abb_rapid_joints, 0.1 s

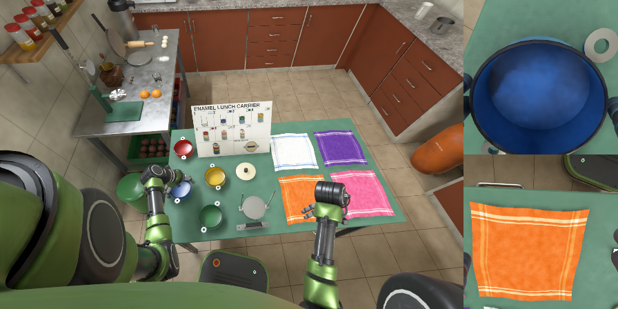R joints 3 -13 119 -35 -86 -122, 398 -300 1002, -1 0 -100, -42 91 0, 126, tips 0 -75 146, 12 74 147, -12 74 147. L joints 32 -5 87 41 -77 94, 419 349 857, 0 0 -100, 69 -73 0, 123, tips 0 71 146, 12 -69 147, -12 -69 147. Torso joints 801. Base. Camera 100 15 1792, 52 11 -85, 21 -98 0
T_ROB_R: MoveAbsJ [3.1,-13.4,119.2,-34.6,-85.6,-121.8], vmax, fine, tool0;
T_ROB_R: g_MoveTo 126.1;
T_ROB_R: Set_thumb [0.0,-74.9,145.6];
T_ROB_R: Set_index [11.5,73.6,146.7];
T_ROB_R: Set_middle [-11.5,73.6,146.7];
T_ROB_L: MoveAbsJ [31.9,-4.8,86.7,40.5,-76.5,93.5], vmax, fine, tool0;
T_ROB_L: g_MoveTo 122.6;
T_ROB_L: Set_thumb [0.0,70.6,145.8];
T_ROB_L: Set_index [11.5,-69.1,146.8];
T_ROB_L: Set_middle [-11.5,-69.1,146.8];
Set_torso [801.0];
Set_base [0.0,0.0,0.0];

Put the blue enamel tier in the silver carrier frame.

T_ROB_L: g_MoveTo 101.6;
T_ROB_L: Set_thumb [0.0,61.0,145.9];
T_ROB_L: Set_index [11.5,-60.5,146.4];
T_ROB_L: Set_middle [-11.5,-60.5,146.4];
